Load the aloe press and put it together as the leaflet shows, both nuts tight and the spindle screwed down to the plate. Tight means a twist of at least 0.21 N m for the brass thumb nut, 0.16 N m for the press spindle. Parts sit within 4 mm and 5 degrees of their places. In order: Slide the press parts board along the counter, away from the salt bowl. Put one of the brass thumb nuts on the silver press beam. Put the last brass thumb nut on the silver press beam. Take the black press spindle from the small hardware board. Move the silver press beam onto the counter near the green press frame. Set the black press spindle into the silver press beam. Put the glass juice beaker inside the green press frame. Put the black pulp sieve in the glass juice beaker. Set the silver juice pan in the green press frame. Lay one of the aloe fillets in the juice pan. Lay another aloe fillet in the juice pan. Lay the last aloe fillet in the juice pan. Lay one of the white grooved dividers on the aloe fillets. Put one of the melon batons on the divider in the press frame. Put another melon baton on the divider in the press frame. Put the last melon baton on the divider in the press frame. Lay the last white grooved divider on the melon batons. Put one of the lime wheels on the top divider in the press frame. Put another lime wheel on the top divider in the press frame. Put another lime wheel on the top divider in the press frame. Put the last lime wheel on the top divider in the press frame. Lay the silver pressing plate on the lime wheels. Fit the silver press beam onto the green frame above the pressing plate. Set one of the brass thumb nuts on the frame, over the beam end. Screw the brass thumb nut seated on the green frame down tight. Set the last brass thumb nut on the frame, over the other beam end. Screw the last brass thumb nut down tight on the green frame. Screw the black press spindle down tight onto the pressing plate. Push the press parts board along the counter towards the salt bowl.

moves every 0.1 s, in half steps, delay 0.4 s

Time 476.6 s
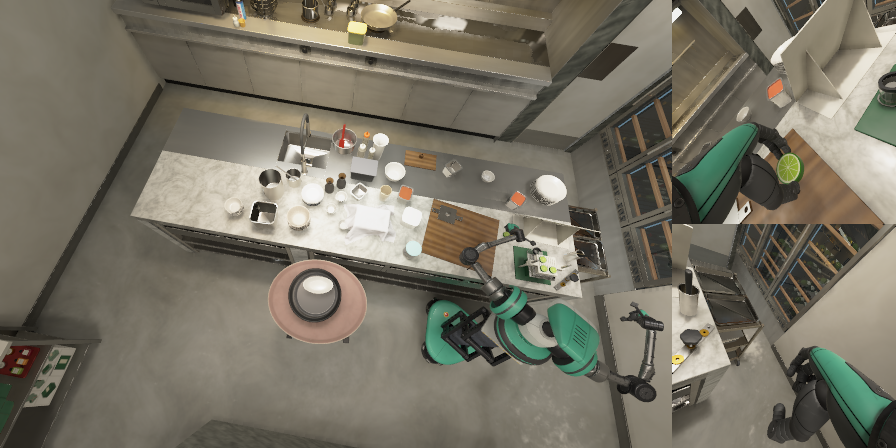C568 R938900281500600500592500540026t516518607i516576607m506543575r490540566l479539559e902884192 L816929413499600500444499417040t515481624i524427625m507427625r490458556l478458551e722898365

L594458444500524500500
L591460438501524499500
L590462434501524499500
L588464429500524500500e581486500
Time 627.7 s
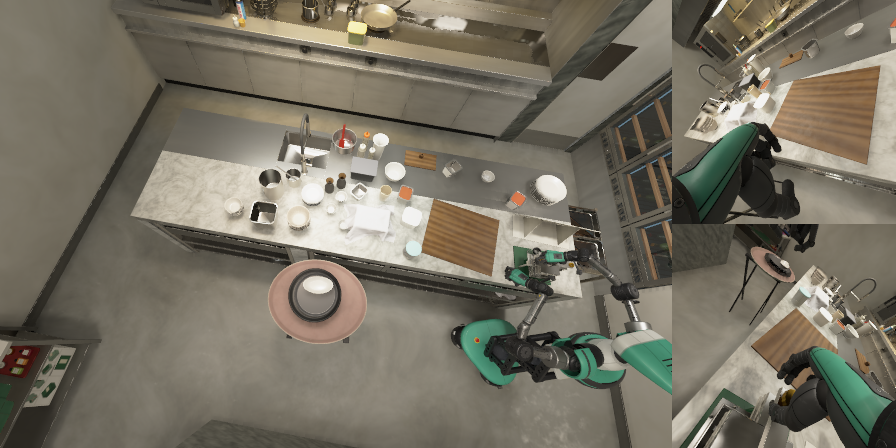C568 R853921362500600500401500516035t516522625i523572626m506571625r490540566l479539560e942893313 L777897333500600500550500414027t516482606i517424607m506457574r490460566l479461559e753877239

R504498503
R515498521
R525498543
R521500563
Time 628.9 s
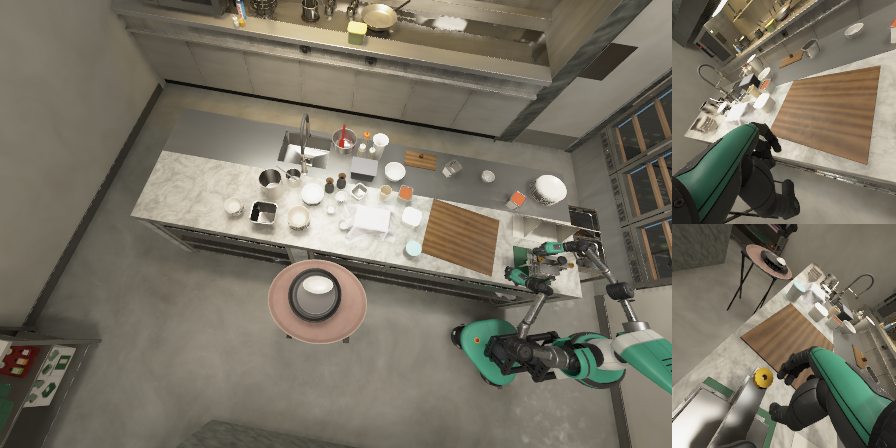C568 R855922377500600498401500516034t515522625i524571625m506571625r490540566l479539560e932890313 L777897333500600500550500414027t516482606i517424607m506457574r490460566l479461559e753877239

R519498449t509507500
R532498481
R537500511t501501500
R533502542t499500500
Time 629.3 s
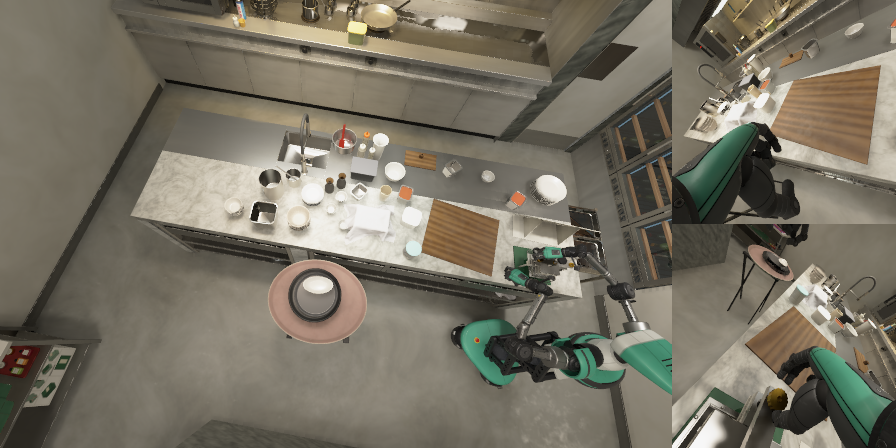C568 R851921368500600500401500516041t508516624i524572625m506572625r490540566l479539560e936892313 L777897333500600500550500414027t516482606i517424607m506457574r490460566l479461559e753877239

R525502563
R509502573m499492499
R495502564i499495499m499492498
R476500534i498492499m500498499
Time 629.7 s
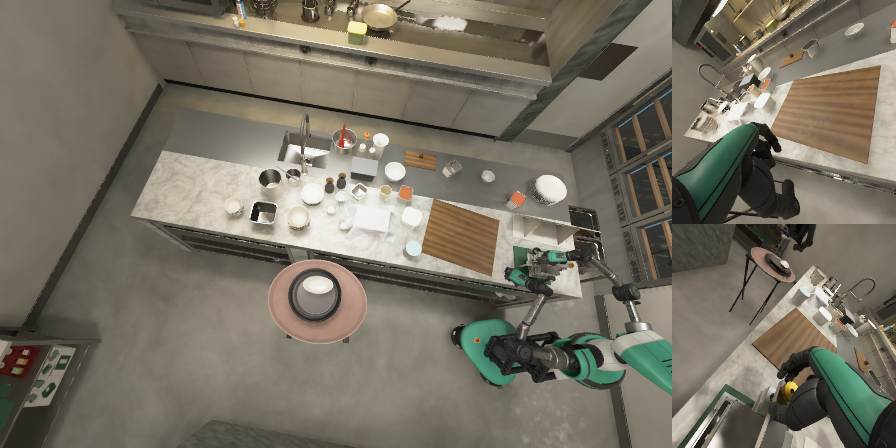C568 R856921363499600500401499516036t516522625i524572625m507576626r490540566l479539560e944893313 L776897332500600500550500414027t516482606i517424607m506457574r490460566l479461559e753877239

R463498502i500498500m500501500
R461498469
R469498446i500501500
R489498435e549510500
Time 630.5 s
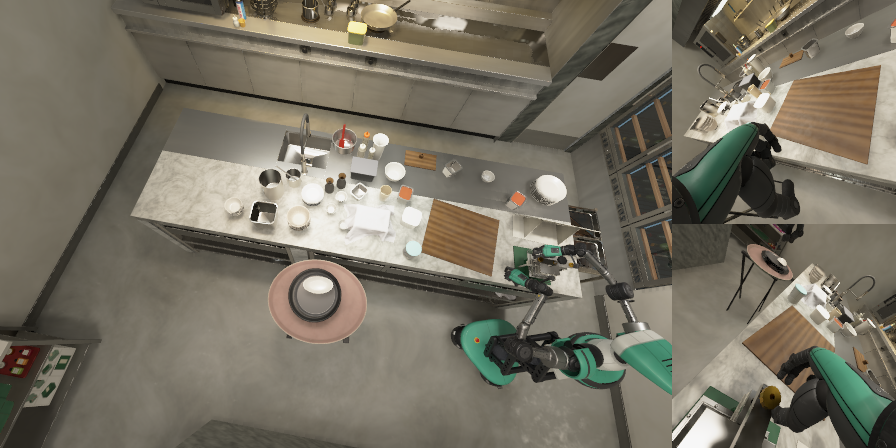C568 R850921370500600500401500517039t508518624i524572625m506572625r490540566l479539560e933891313 L777897333500600500550500414027t516482606i517424607m506457574r490460566l479461559e753877239

R533502542t499500500
R523502565
R511502573m499493499
R495502562i499495500m499492498
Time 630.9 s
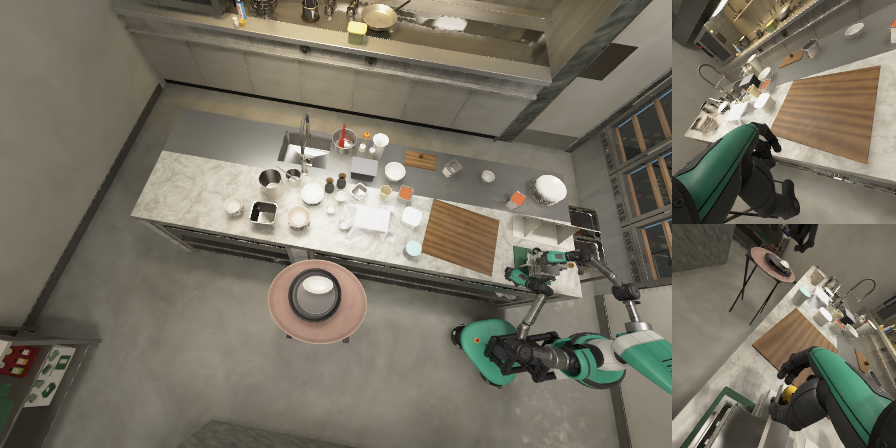C568 R855921362500600500401500516034t516522624i523572625m506572625r490540566l479539560e944893313 L777897332500600500550500414027t516482606i517424607m506457574r490460566l479461559e753877239

R477500537i499493500m500498500
R462498499i500498500
R459496468m500501500
R471498444i500501500m500501500
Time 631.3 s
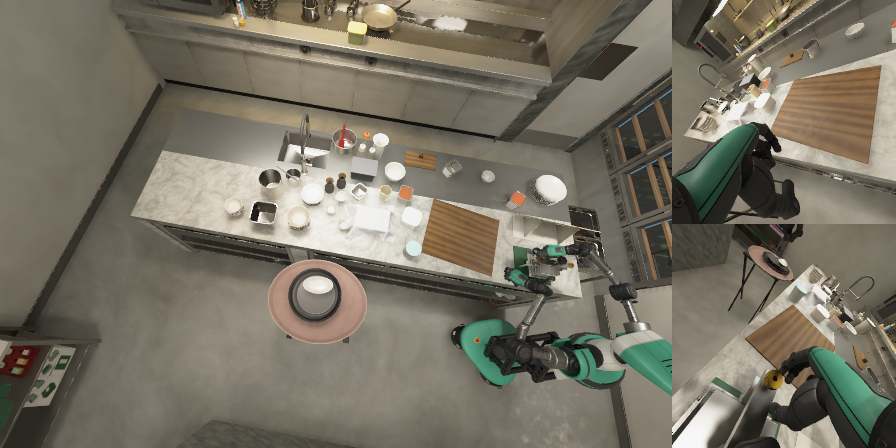C568 R857921374500600499401500516036t515522624i524575625m506572625r490540566l479539560e939892313 L776897333500600500550500414027t516482606i517424607m506457574r490460566l479461559e753877239

R489500435e549510500
R507500436t505501500
R519498449t509506500
R532498481t505505500
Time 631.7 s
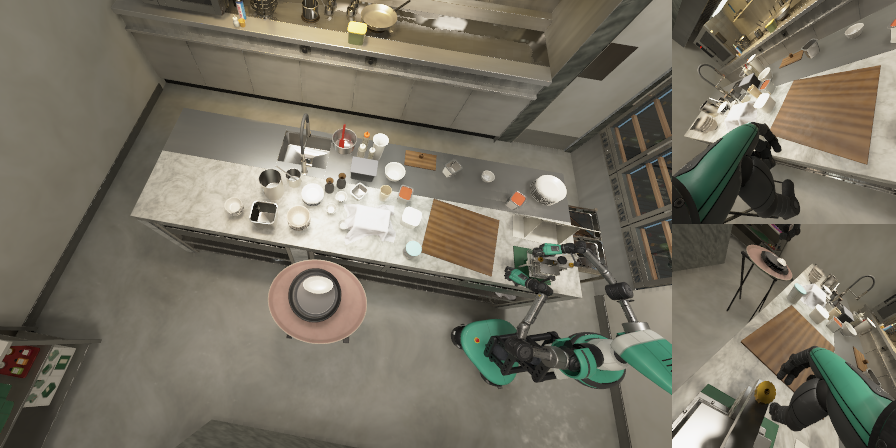C568 R851921373500600499401500516034t514522624i524571625m506571625r490540566l479539560e931890313 L777897333500600500550500414027t516482606i517424607m506457574r490460566l479461559e754877239

R536500513t501501500
R533500542t499500500
R525502563
R509502573m499493499
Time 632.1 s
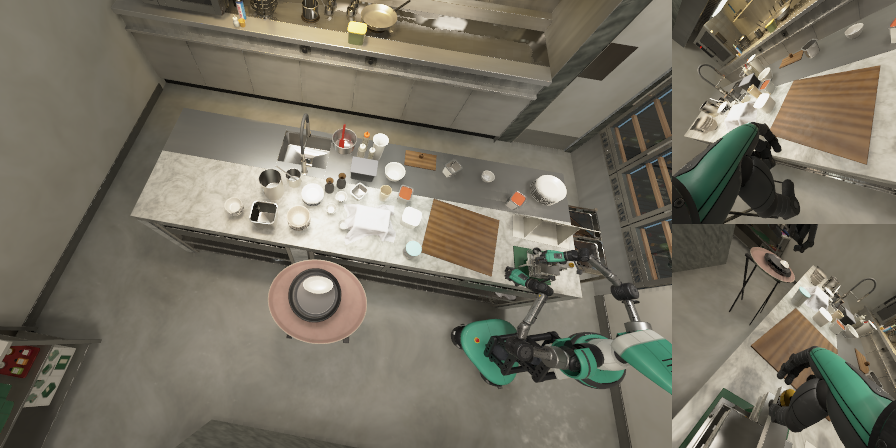C568 R853921362500600500401500516035t515521624i524572626m506572625r490540566l479539560e942892313 L777897333500600500550500414027t516482606i517424607m506457574r490460566l479461559e753877239

R495502564i499495499m499492498
R476500534i499492499m500498499
R463498502i500498500
R461498469m500501500
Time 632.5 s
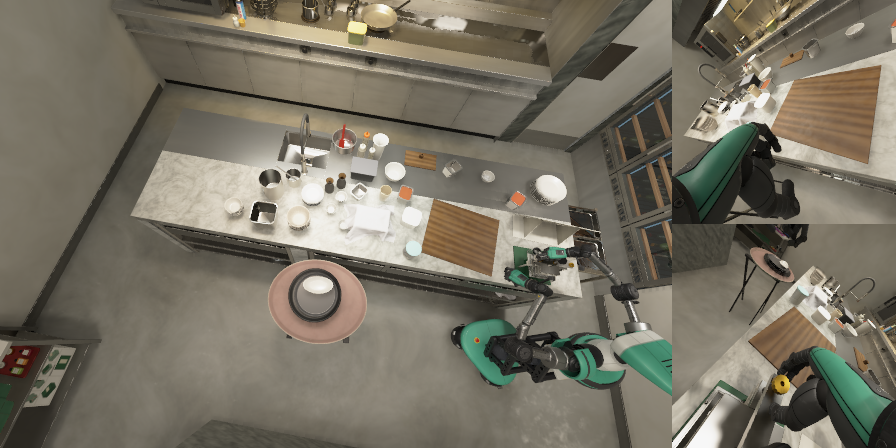C568 R857921368499600499401499515040t515522624i525577626m507578626r490540566l479539560e942893313 L776897332500600500550500414027t516482606i517424607m506457574r490460566l479461559e753877239

R469498446i500501500e526506501
R489500435e549510500
R506500434e555510500
R521500449t509507500
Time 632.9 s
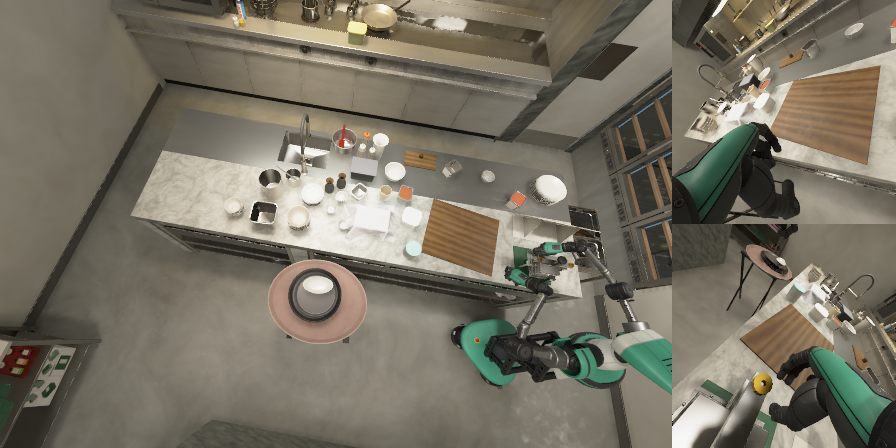C568 R854922376500600498401500516034t515522624i524571625m506571625r490540566l479539560e931890313 L777897333500600500550500414027t516482606i517424607m506457574r490460566l479461559e753877239

R532498477
R536498515t501501500
R535500543t499500500
R523502565m500499500
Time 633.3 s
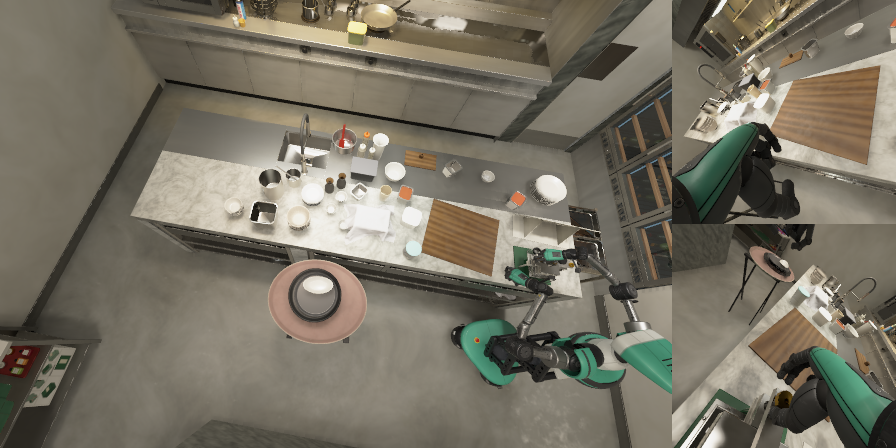C568 R851921364500600500401500516037t514520625i524572625m506571625r490540566l479539560e939892313 L777897333500600500550500414027t516482606i517424607m506457574r490460566l479461559e753877239

R511502573m499493499
R495502562m499492499
R477500537i498493499m500498500
R464498500i499498500
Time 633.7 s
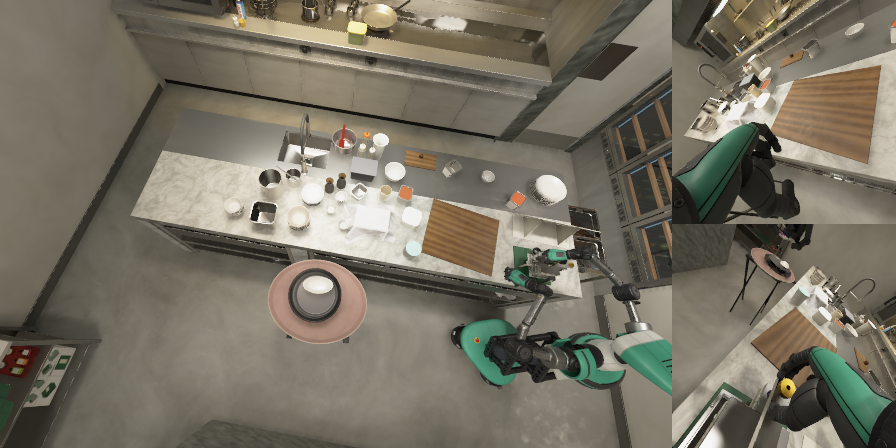C568 R857921366499600499401499516039t516522624i524573626m507580626r490540566l479539560e944893313 L776897332500600500550500414027t516482606i517424607m506457574r490460566l479461559e753877239

R459498470m500501500
R471498446m500501500
R487498435i501501500e547510500
R508500434e557508500
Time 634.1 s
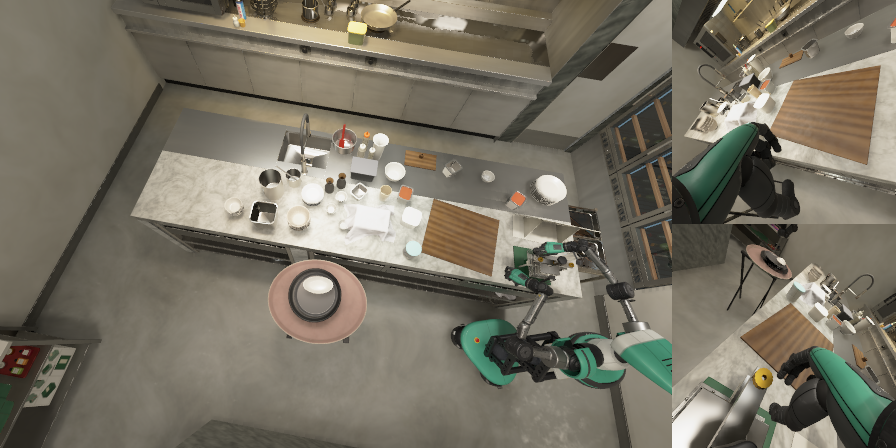C568 R855922377500600498401500516034t515522624i523571625m506571625r490540566l479539560e933890313 L777897333500600500550500414027t516482606i517424607m506457574r490460566l479461559e753877239

R520498447t509507500
R534500480t505506500
R536498513t501501500
R533500544
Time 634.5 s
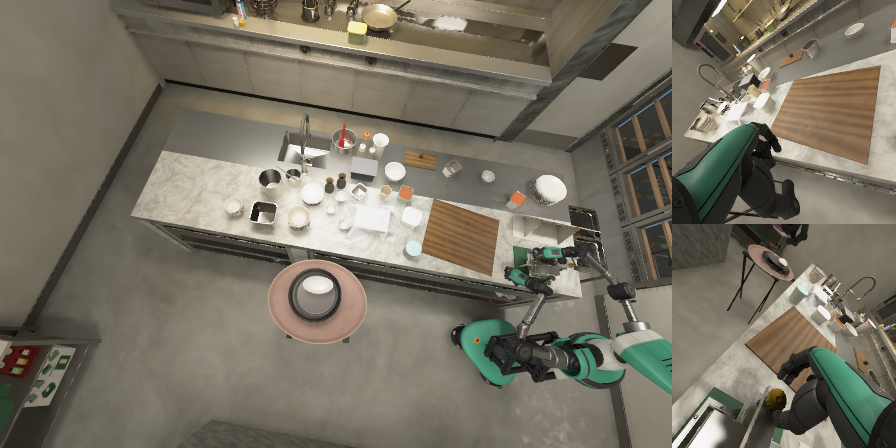C568 R851921367500600500401500516041t509515624i524572625m506572625r490540566l479539560e936892313 L777897333500600500550500414027t516482606i517424607m506457574r490460566l479461559e753877239

R525502565t499499500
R509502573m499492498
R497502560i498495499m499492498
R484500509i498492499m500499500
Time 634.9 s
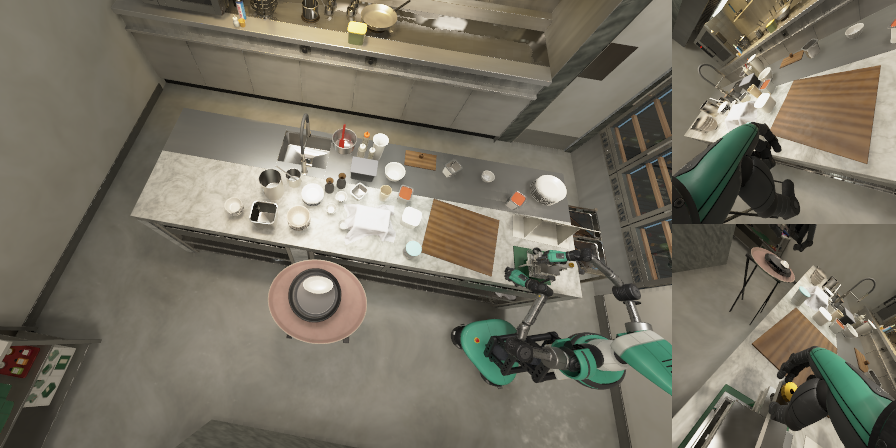C568 R856921364499600500401499516036t516522624i524572625m507576626r490540566l479539560e944893313 L776897332500600500550500414027t516482606i517424607m506457574r490460566l479461559e753877239

R480498462i499498500
R486498455
R494498477i500501500
hold
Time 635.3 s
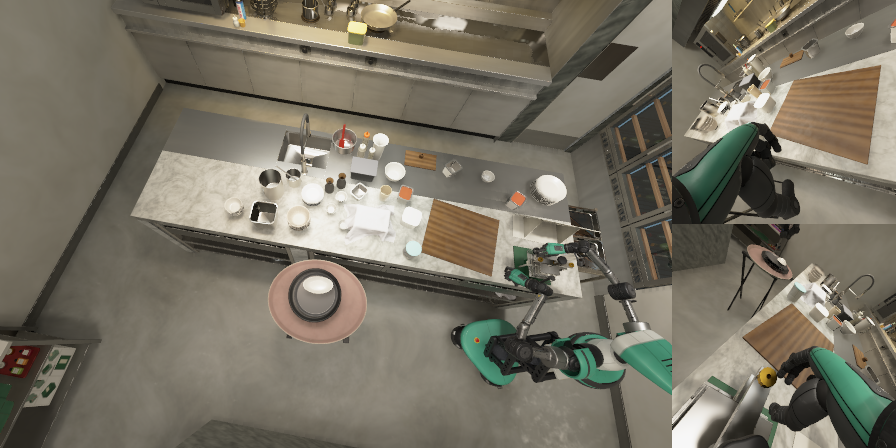C568 R857921376500600498401500516034t515522624i524572625m506571625r490540566l479539560e936891313 L777897333500600500550500414027t516482606i517424607m506457574r490460566l479461559e753877239

hold
hold
hold
R499500496
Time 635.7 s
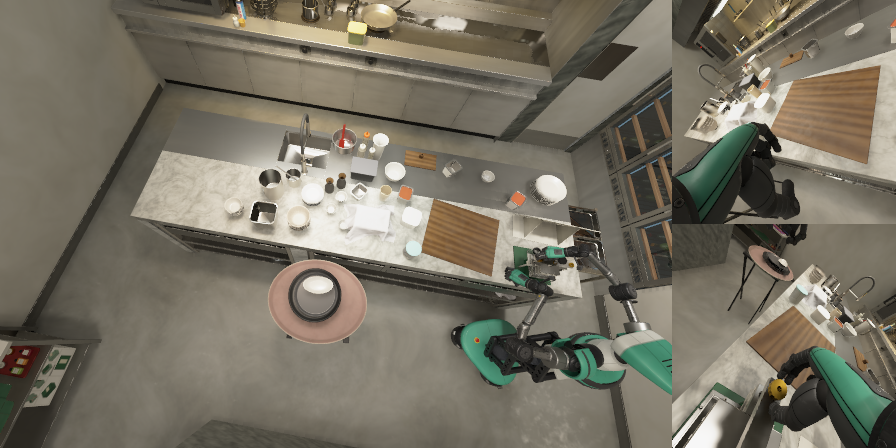C568 R854921369500600500401500516034t515522625i523571625m506571625r490540566l479539560e938892313 L777897332500600500550500414027t516482606i517424607m506457574r490460566l479461559e753877239

R497502491t500503500i500498500m500497500
R497504493502500498500t500505500i500496500m500495500
Rt500505500i500496500m500495500
Rt500505500i500496500m500495500
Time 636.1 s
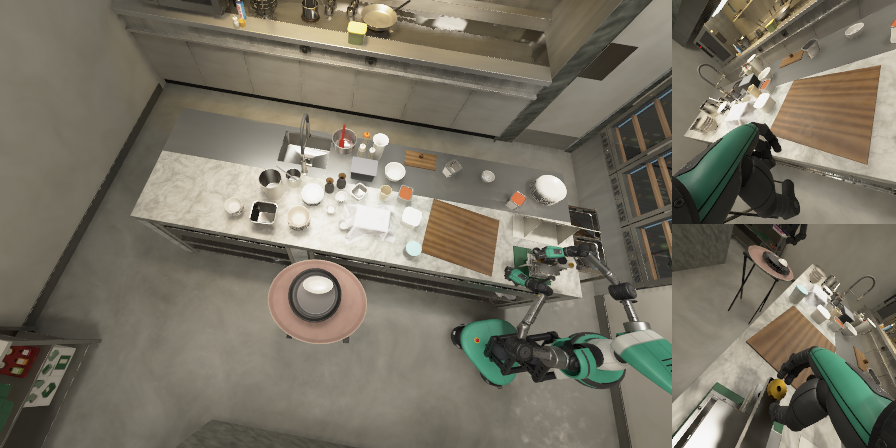C568 R854921369500600499401500516035t515522625i523572625m506571625r490540566l479539560e938892313 L777897333500600500550500414027t516482606i517424607m506457574r490460566l479461559e753877239

Rt499500500i500496500m500495500
Ri500496500m500499500
Rt500508498i500498499m500497498
Rt502523493i499493498m499491496r500500498l500500498
